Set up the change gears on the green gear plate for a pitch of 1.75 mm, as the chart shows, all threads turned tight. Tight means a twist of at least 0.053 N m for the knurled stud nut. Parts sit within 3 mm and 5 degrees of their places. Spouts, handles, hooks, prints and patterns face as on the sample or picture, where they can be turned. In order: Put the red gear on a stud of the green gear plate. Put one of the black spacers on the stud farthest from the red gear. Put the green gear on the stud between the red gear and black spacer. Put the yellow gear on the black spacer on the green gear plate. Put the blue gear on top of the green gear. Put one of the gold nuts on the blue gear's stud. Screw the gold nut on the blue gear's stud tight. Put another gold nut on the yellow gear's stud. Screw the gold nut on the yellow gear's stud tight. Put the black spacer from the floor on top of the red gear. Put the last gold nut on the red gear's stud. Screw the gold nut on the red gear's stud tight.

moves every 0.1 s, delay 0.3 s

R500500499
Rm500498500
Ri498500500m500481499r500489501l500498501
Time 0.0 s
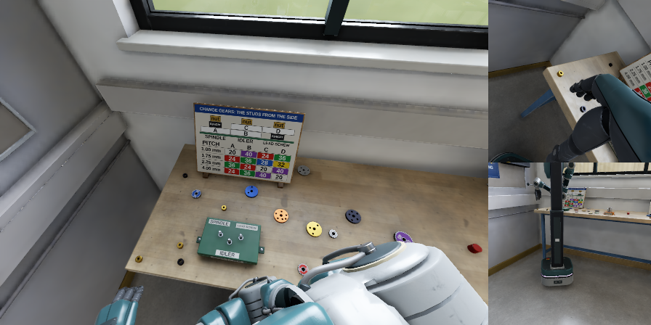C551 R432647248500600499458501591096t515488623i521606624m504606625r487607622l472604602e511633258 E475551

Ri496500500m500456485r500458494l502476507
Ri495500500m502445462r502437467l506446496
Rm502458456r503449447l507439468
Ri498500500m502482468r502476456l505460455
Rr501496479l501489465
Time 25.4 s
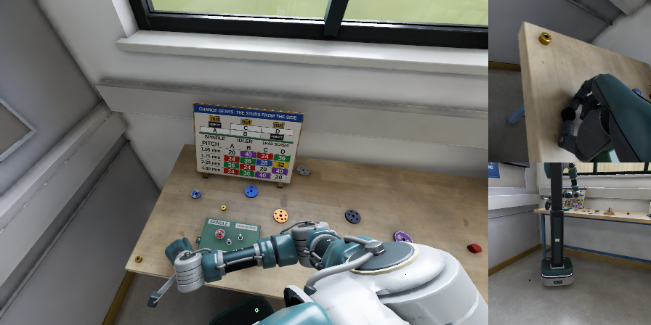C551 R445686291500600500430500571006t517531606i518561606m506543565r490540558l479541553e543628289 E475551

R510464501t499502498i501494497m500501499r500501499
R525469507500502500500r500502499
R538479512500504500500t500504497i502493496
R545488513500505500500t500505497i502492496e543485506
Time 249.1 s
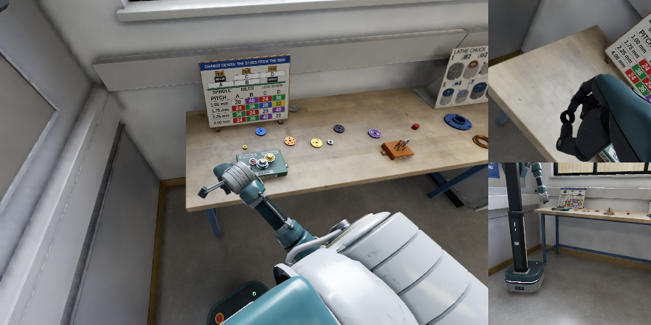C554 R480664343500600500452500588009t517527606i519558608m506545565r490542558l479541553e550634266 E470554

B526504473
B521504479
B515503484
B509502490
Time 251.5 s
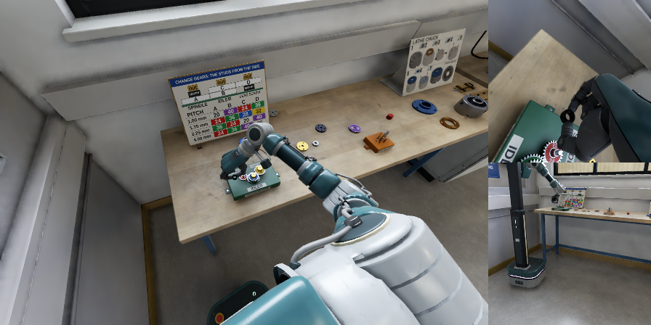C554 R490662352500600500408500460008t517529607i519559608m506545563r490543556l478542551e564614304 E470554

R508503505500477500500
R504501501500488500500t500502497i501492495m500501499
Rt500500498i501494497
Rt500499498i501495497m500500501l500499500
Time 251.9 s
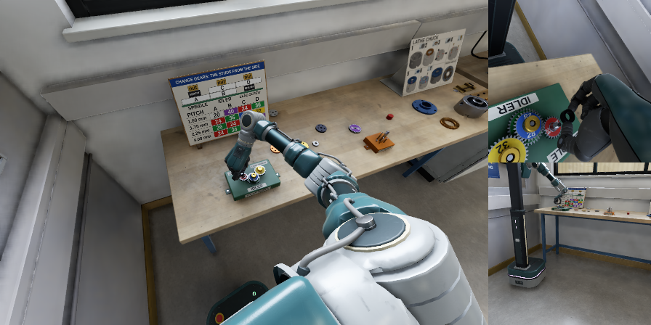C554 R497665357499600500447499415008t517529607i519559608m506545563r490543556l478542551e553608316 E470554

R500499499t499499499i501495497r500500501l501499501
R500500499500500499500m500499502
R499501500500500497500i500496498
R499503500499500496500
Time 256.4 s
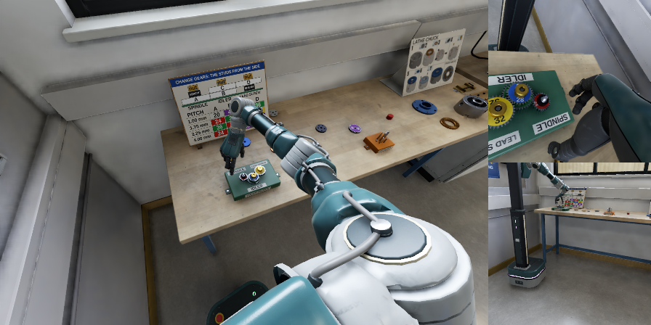C554 R492661368503600498456500410077t518497624i520601625m505577623r490541566l478539560e538600325 E470554

hold
Rt500503501i500499500m500500499
R499500499500502500500t500511502i500494501m500494500
R499501500500504500500t500516501i500489501m500488500
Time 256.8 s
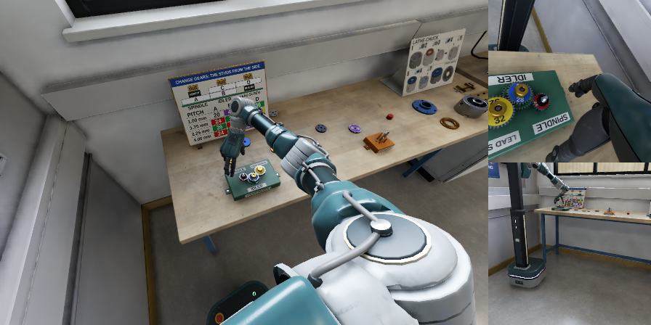C554 R492661368503600498456500410096t516488623i523605625m506605626r490541566l478539560e538600325 E470554

R498502502500508501500i500487500m500487500
R496504505500512501500t499509499i500489500m500488500
R495505507500515501500t499510500i501489500m500488500
R494505507500516502500t500514500i501488500m500488500
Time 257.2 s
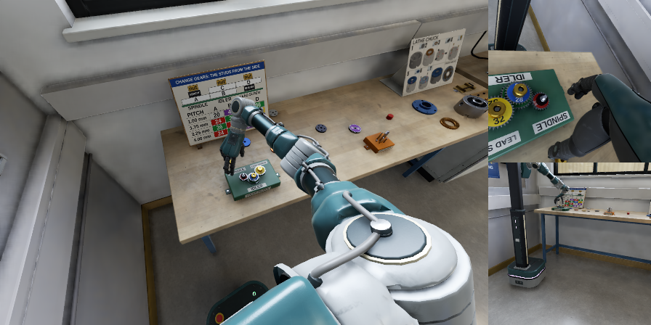C554 R492662368503600498453500412081t516501625i523596626m506597625r490541566l478539560e538600325 E470554

R495506507500517502500t500514500i500488500m500488500
R495506507500518502500t500511500i500488500m500488500
R495506507500517502500t500509500i500489500m500488500
R495506508500517502500t500501500i500498500m500499500
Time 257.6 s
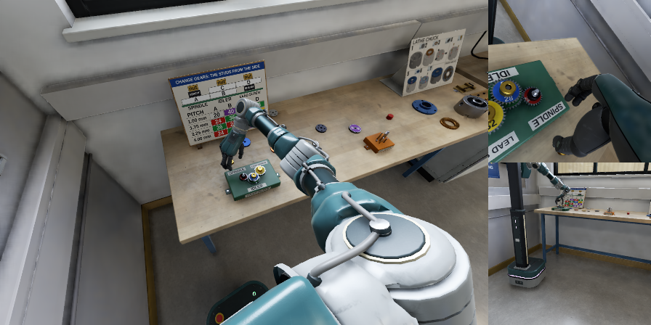C554 R490664372500600497434498425053t515514624i524581625m506582625r490541566l478539560e538601324 E470554

R495506508500517502500t501507499i499496499m500497499r500500498l501501498
R495506507500517502500t500502500i500498500m500497500r500500501l501500500
R495506507500518502500t500503500i500497500m500496500r500499500
R495506507500518502500t500506498i500495499m500495499r500500499l500500499
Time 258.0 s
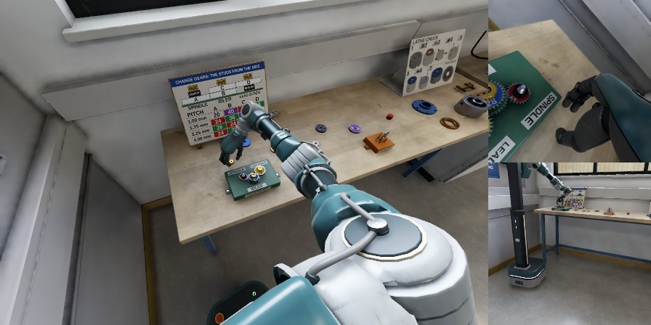C554 R488667376497600497417495444034t515523624i524571625m506572625r490541566l478539560e539603323 E470554

R495506507500516501500t500501500i500499500m500499500r500500501l500500501
R495506507500515501500t500498500r500500501
R496504505500513501500i500502501l500500501
R497503503500510501500
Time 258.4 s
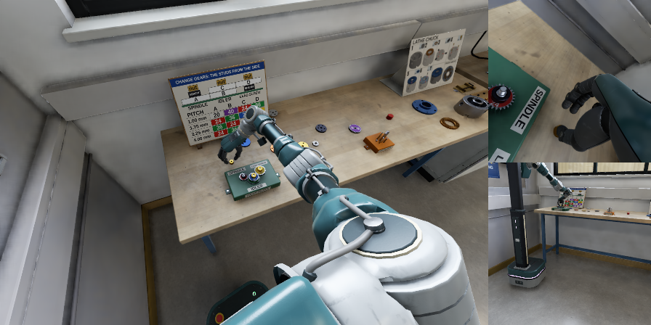C554 R486670380493600497406493467023t515528623i524567625m506567625r490540565l479539559e540606320 E470554

R498501501501505501500
R499500499
hold
R500499498500500500500
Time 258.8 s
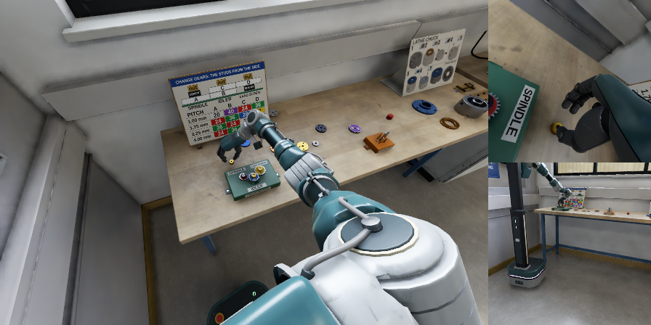C554 R484672383492600498402491484028t515525624i524568626m506568625r490540566l479539560e541608318 E470554

hold
R501500500
R501503503
R501503503
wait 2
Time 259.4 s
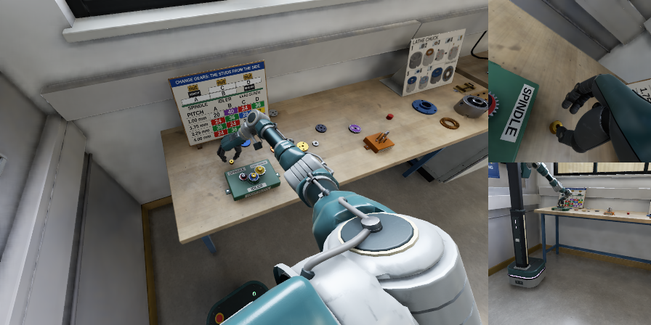C554 R484673383491600498402491484028t515525624i524568626m506568625r490540566l479539560e541608318 E470554

hold
hold
hold
hold
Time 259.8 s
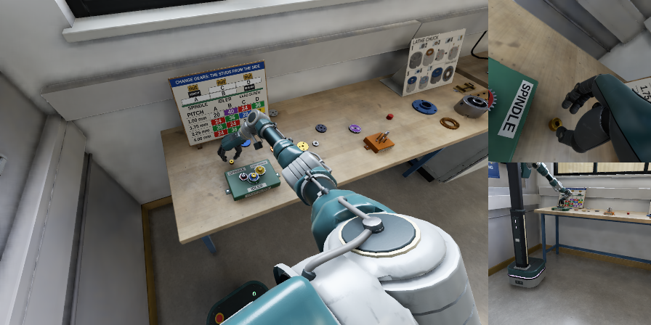C554 R485674384491600498402491484028t515525624i524568626m506568625r490540566l479539560e539607319 E470554

R500498498
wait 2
R500500498
R499506499
R498512499
R498515498
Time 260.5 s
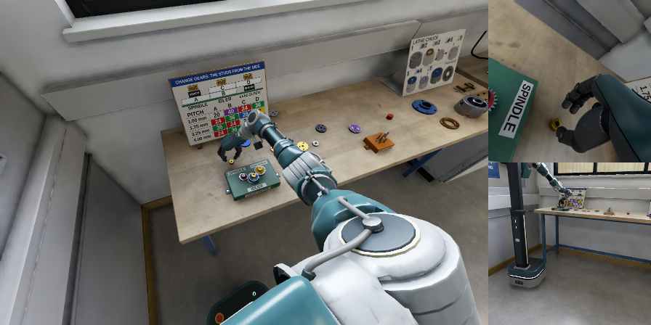C554 R485673384491600498402491484028t515525624i524568626m506568625r490540566l479539560e540607319 E470554

R500513498
R500507498
hold
Rt499500501
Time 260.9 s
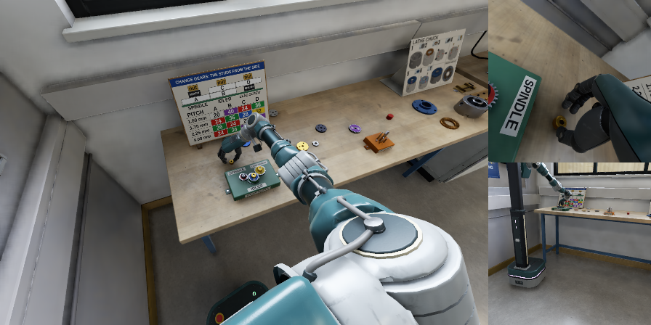C554 R484678384491600498402491484028t515525624i524568626m506568625r490540566l479539560e536607320 E470554

hold
Rt499501501i500496500m500498500
Rt499505500i500494500m500495500
Ri500494500
Rt499506500i500494500m500495500
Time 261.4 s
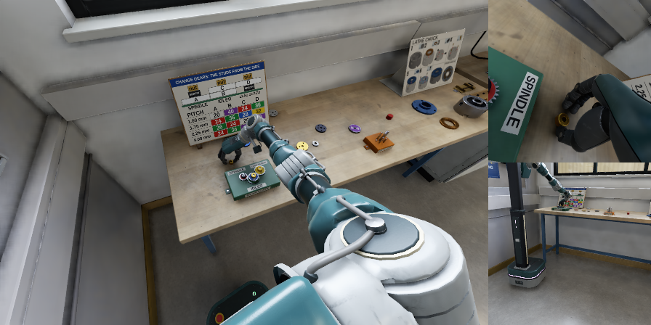C554 R484679385491600499402491484028t516525624i524568626m506568625r490540566l479539560e535606321 E470554

Rt499506500i500494500m500495500
Rt499506500i500494500m500495500
Rt500501499i500499499m500495500
Rt500501499m500495500
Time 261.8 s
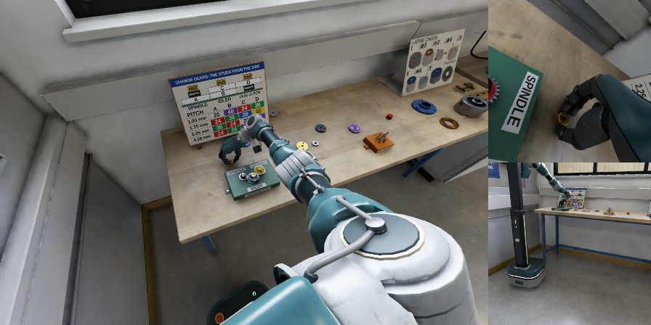C554 R484679385492600499402492484020t516528625i524562626m506563625r490540566l479539560e534606321 E470554

Rm500495500
Rm500495500
Rt500505499i500498499m500499499
Rt501513497i499494499m500496498r500500498l500500498
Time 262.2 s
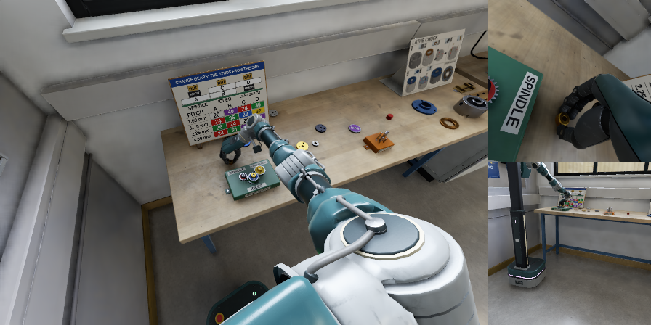C554 R484679385492600499402492484015t515528625i524560626m506557625r490540566l479539560e535606321 E470554

Rt502521493i498491497m499493495r500500497l501500497
Rt502523492i498490496m499491495
Rt502522493i498489496r500500497l501501497
Rr500500497
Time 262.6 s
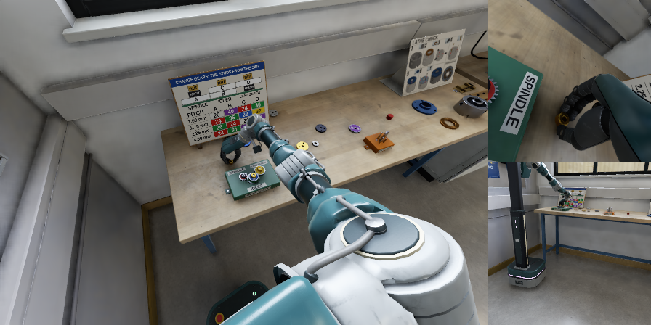C554 R484679385492600499402491484013t515528624i524559625m506555625r490540566l478539559e535606321 E470554

R500499497l500500498
R500493496r500500497l500500498
R502486494500499500500
R505479490500490500500r500501497l500501498
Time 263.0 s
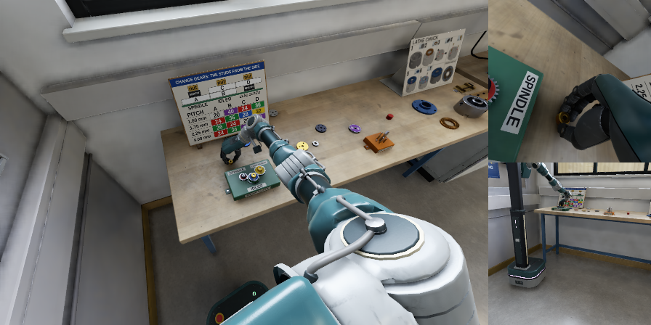C554 R484680385491600499402491484011t515531624i524560625m506554624r490540562l479540556e535606321 E470554

R507476486500480500500
R508478483500467500500
R509480480500458500500i498488495r500501498l500501498
R510480477500453500500
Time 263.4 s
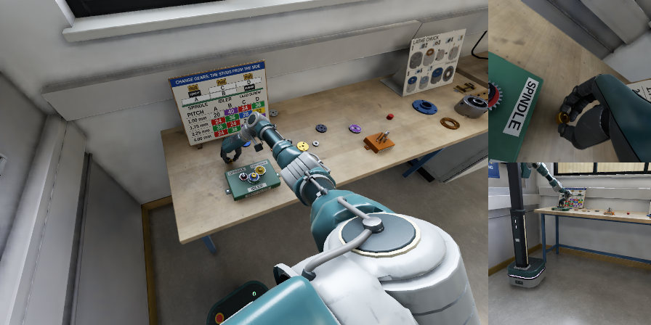C554 R485675383492600498403491478010t515531624i524560625m506554624r490540559l479540553e539607319 E470554

R512480473500452500500
R515479470499453500500i497488496r499502499e498491506
R516479469499454499500e508493503
R515483471500457499500e512491505
